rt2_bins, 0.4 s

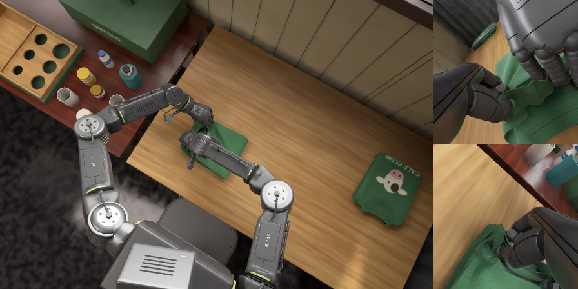R 403 191 42, 0 -20 -98, 14 97 -20, 0, tips 14 38 102, 15 51 105, 3 49 105, -11 45 103, -23 46 92. L 507 195 44, 0 -20 -98, -14 97 -20, 0, tips 15 -39 102, 18 -52 106, 3 -49 106, -11 -43 102, -24 -45 92. Base. Camera 268 2 1248, 16 9 -98, 51 -86 0

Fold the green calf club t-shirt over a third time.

0 128 137 127 135 128 128 193 126 107 135 129 141 132 128 137 130 128 134 128 128 134 128 128 136 127 135 128 128 197 126 150 135 128 115 131 128 120 130 128 121 128 128 122 128 128 128 128
